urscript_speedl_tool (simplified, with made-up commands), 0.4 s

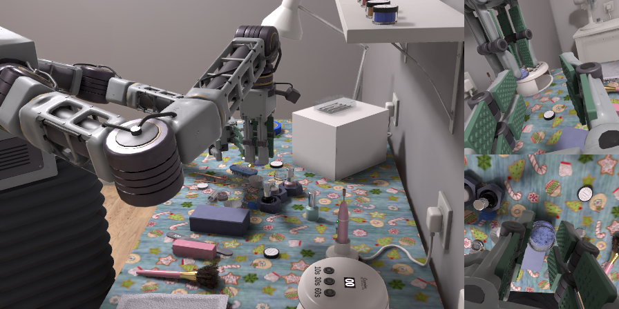R 38 440 1089, 0 100 0, -36 0 -93, 26. L -25 456 1168, 24 0 -97, -97 0 -24, 50. Camera 637, -2 38 93, 100 5 0

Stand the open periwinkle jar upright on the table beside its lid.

right: speedl(in_tool([0.124, 0.006, 0.192, 0.01, 0.00, 0.23]), a=5)
right: rq_move(212)
left: speedl(in_tool([0.001, -0.001, -0.064, 0.00, 0.00, 0.00]), a=5)
left: rq_move(141)
